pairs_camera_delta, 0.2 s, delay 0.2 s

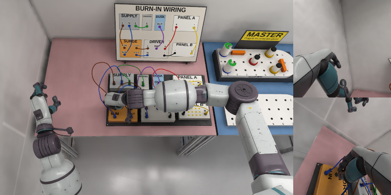R -167 45 1192, -3 28 96, -93 -36 7, 0, tips 22 49 153, 34 65 154, 9 70 154. L -431 -26 992, -5 -56 82, 43 73 52, 28, tips 24 -25 133, 25 -92 135, 9 -54 93. Base. Camera 1201, 7 -41 -91

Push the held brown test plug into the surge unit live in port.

R: position x=-2 y=+3 z=+13 rotation rx=-3.3 ry=-1.1 rz=+0.3 thumb thumb_x=+0 thumb_y=+7 thumb_z=-2 index index_x=-1 index_y=-3 index_z=-1 middle middle_x=+0 middle_y=-5 middle_z=-2 | L: position x=+0 y=+0 z=+0 grip=-1 thumb thumb_x=+0 thumb_y=+0 thumb_z=+0 index index_x=+0 index_y=+0 index_z=+0 middle middle_x=+0 middle_y=+0 middle_z=+0 | base forward=+0 left=+0 turn_left=+0.0
